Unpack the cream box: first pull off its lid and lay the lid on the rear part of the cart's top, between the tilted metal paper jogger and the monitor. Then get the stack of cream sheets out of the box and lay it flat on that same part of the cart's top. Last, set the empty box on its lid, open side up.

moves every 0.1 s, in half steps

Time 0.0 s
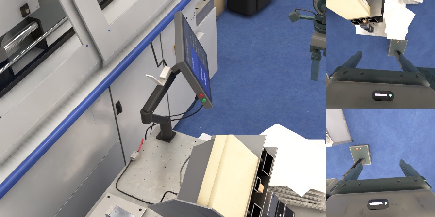C541 R733761764500600500549500587110e816738746 L593732546500600500549500587110e672689503

R502498497 L502498497500500500460
L498504478501500510460
L492516452504500525460
L486524430505498540460
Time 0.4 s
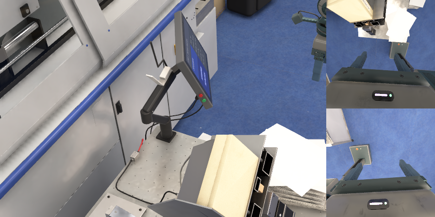C541 R733761765500600500549500587110e816738746 L592734542491600501549503587071e673692498

L480526420507498545460
L471524424504498546460
L462524436503498545460
R499498502 L451522452501496544460
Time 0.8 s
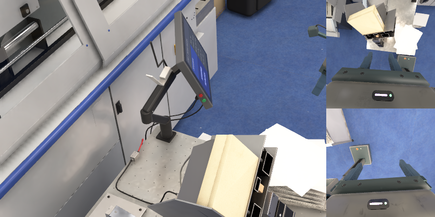C541 R734760763500600500549500587110e816738746 L586738529464593504545514588037e673716477

L440520464499494543481
L432520474497492542500
L427522475495490538500
L428522481493490533500
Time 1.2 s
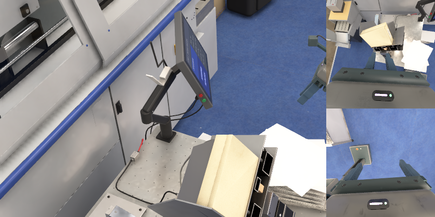C541 R733761764500600500549500587110e816738746 L574742524441581501536525590029e662744470

L434522484493488528500
L443518491494488524500e425604525
L451516498494490519500
L455514498493490517500
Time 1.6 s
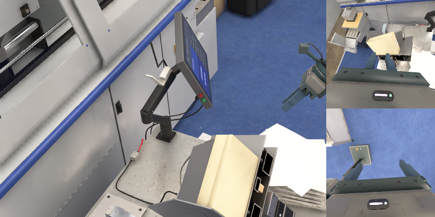C541 R733761764500600500549500587110e816738746 L562746523431572494526533591029e649762473

L461514497494490515500e480528512
L459512496495488518500e451566530
L454512497497486519500
L445512499496482520500
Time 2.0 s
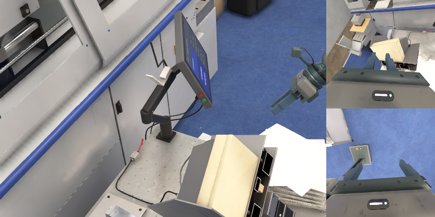C541 R734761764500600500549500587110e816738746 L555748522424564486516538591029e641772478

L441512504496478520500
L443504507496476520500
L453496511498474520500
L463486514498472520500
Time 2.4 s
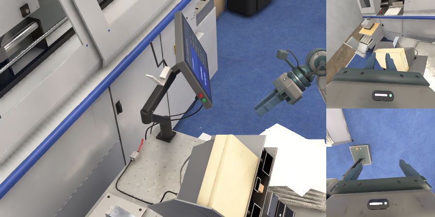C541 R732761764500600500549500587110e816738746 L544750524420554474498540592029e626789493

L469480515499472518500
L471476518503470515500
L472474521504470514500
L474470527503468511500
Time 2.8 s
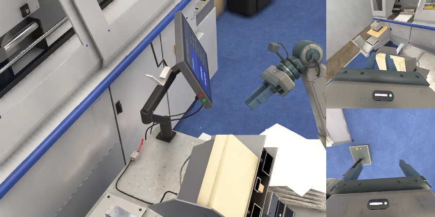C541 R733761764500600500549500587110e816738746 L538746527421547461478537590029e614798515

R501500498 L477468529504468509500
L483464531503466506500
L486462533503466506500
L489460537502464505500
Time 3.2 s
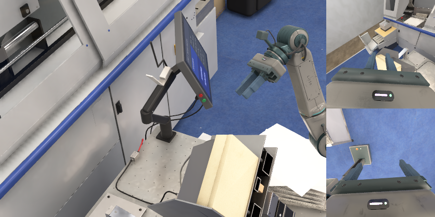C541 R733761764500600500549500587110e816739747 L534740533429545446458534584029e604798540

L489458540500462504500
L487456543498460503500
L487454548496460503500
L488450551495458502500
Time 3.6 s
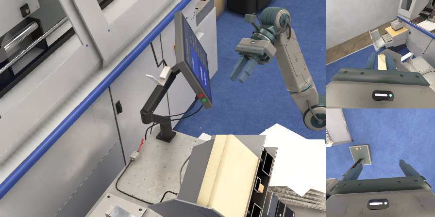C541 R733761764500600500549500587110e816739747 L532732541443544430438534571029e600791563

L491448554494456503500
L495456543494464503500
L500472525
L503488504
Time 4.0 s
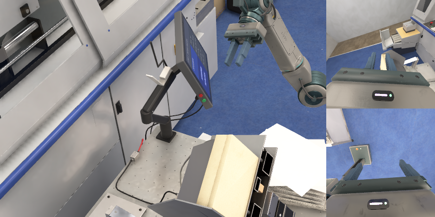C541 R733761765500600500549500587110e816739747 L531726549457541419426535557029e600780579

hold
hold
hold
hold
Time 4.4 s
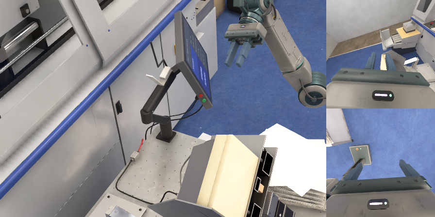C541 R733761764500600500549500587110e816739747 L531726548457541419426535557029e600780580

hold
L504498497
hold
hold
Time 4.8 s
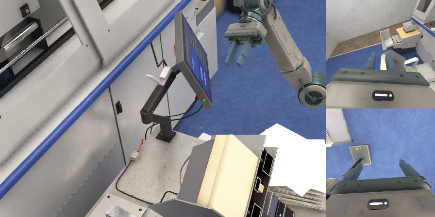C541 R733761764500600500549500587110e816739747 L531726549457541419426535557029e600780579

L501498494
hold
hold
hold
R504504497e498498499 L502504497
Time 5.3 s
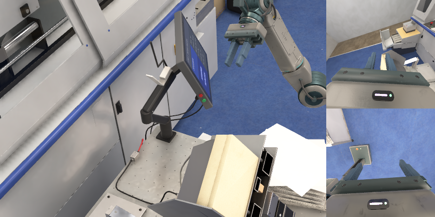C541 R733761764500600500549500587110e816739747 L531726548457541419426535557029e600780579

R504512497e499508497 L502512497e499512502
R502522497e499518497 L502524497e501524503
R502532497e499528497 L502534497e501534503
R502544497e499542502 L502544497e501544503
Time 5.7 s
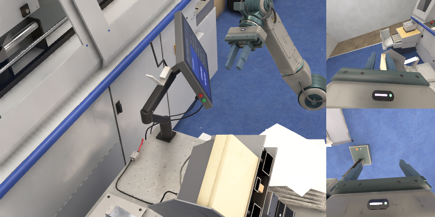C541 R733765764500600500549500587110e816743747 L531730548457541419426535557029e600784579

R502554497e497560505 L502554497e500554500
R504556497e495566509 L501556498e500556500
R504556497e496564507 L501556498e500554500
R504552497e499550502 L502550497e499550502
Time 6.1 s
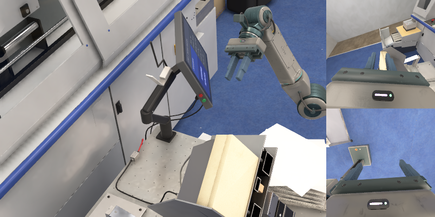C541 R733775764500600500549500587110e815755748 L531740549457541419426535557029e600794579

R502552497e498548499 L503552495e500552500
R503546495e499540497 L503548495e499548502
R503544495e500538496 L502546497e501546503
R504546497e499540497 L502546497e501546503
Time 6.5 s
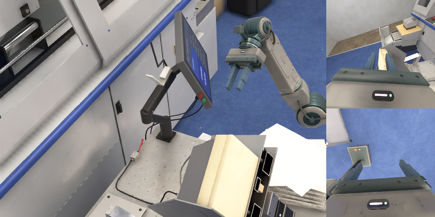C541 R733784764500600500549500587110e815764748 L531749548457541419426535557029e600803579

R504550497e498546499 L502548497e501548503
R503548499e499542497 L502548497e499548502
R502546497e500538496 L501546498e501546503
R502546497e499542497 L502548497e501548503
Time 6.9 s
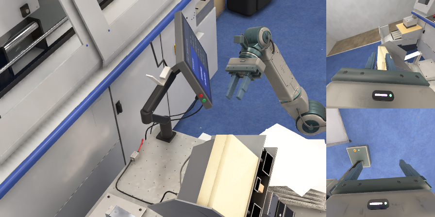C541 R733793764500600500549500587110e815773748 L531758549457541419426535557029e600812579

R503546495e501544498 L502548497e501548503
R504548497e500546500 L502548497e499548502
R504550497e500546500 L502548497e499548502
R502550497e499546497 L501550498e499550502
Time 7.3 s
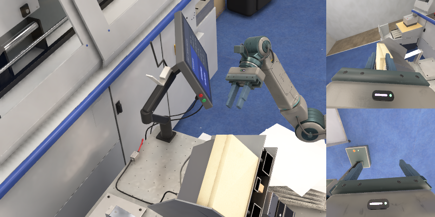C541 R733802764500600500549500587110e815783749 L531767548457541419426535557029e600821579

R502548497e499544497 L501550498e499550502
R502546497e499540497 L500548496e499548502
R502544497e500538496 L500546496e499546502
R504544497e499540497 L502544497e499546502
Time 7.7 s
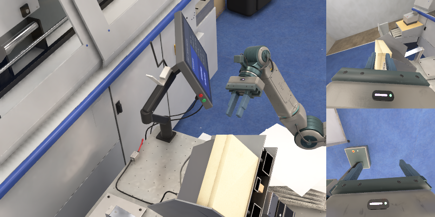C541 R733811764500600500549500587110e815791749 L531776548457541419426535557029e600830579

R504544497e500538496 L502544497e501544503
R503546499e499542497 L502546497e501548503
R501548498e499542497 L502546497e499548502
R502544497e501534494 L502544497e501544503
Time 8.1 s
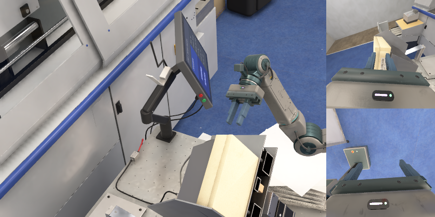C541 R733820764500600500549500587110e815800748 L531784548457541419426535557029e600838579

R502534497e504514484 L502536497e500538504
R502522497e504504484 L502524497e500526504
R502510497e503498490 L502512497
Re500498496
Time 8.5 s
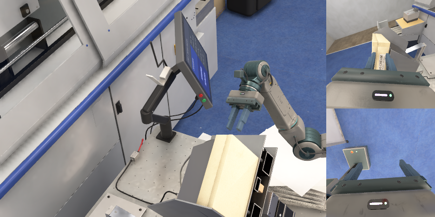C541 R733825764500600500549500587110e816802746 L531789548457541419426535557029e600844579

R504500497
hold
hold
hold
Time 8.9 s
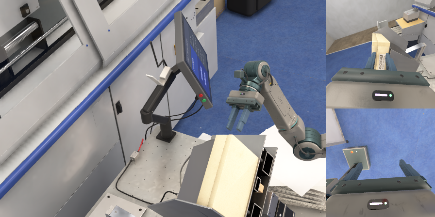C541 R733825764500600500549500587110e816803747 L531790548457541419426535557029e600844579

L495508481
L488514468502500501500
L483520456
R500498496 L483520456
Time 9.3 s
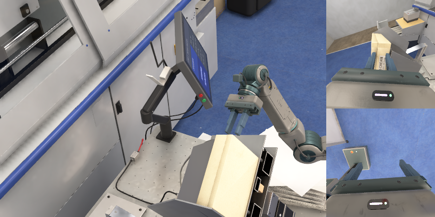C541 R733825764500600500549500587110e816803747 L529792545457541420426534557029e599845576

L490512469503502499500
L498504483
L510496483
L523490474502502501500
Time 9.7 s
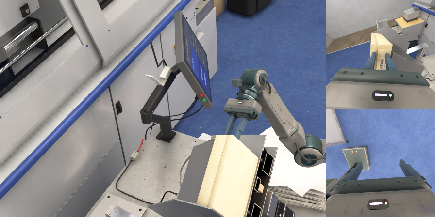C541 R733825765500600500549500587110e816803747 L528793542456542420426534558029e599846573

L535484467
R501496494 L536484463500498500500
L536484460495492497500
L531488460490484497500
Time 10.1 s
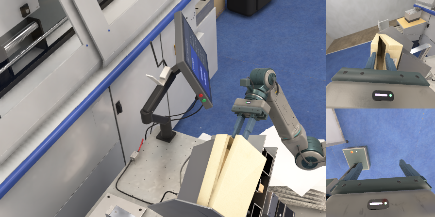C541 R734825765500600500549500587110e816803747 L535790537457541420425534557028e599847570

L523492462486476497500
L516496468482470495500
L511498472481466494500
L510498474479466493500
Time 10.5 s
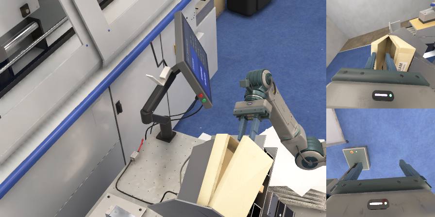C541 R734825765500600500549500587110e816803747 L539788533473533410418541540029e599847570

L510498478479466493500
L509496484481468494525
L505496491489478496500
L503498495
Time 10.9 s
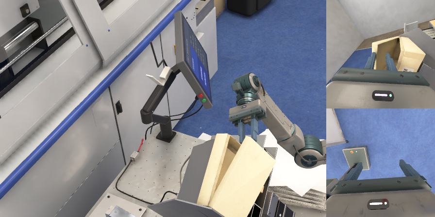C541 R733825764500600500549500587110e816803747 L540787531492523403414548518039e599846572

L504498497498498499500
hold
R504498497
hold
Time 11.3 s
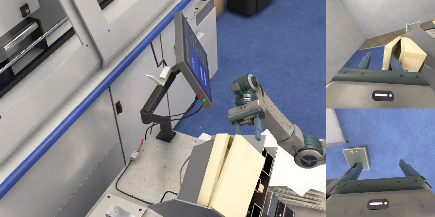C541 R733825764500600500549500587110e816803747 L541787531493522403414549517054e599846572

hold
hold
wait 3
L503498495
L504498493
